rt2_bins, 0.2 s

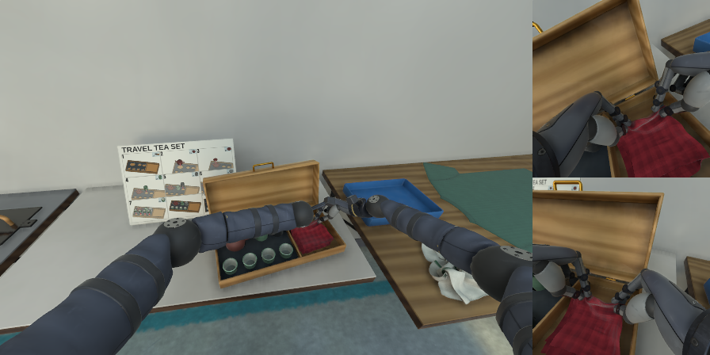R 685 -170 53, -12 57 -81, 94 32 9, 0, tips 13 37 125, 25 48 125, 7 53 125, -11 43 56, -22 42 51. L 655 -90 54, 12 -23 -96, -94 -35 -4, 0, tips 13 -41 123, 25 -49 125, 8 -54 124, -10 -43 56, -22 -42 51. Base. Camera 138 5 637, 81 4 -59, 5 -100 0

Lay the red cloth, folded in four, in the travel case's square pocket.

0 133 130 126 128 128 128 255 128 128 128 128 128 128 128 128 128 128 128 128 128 128 128 133 129 127 128 128 128 255 128 128 128 128 128 128 128 128 128 128 128 128 128 128 128 128 128 128
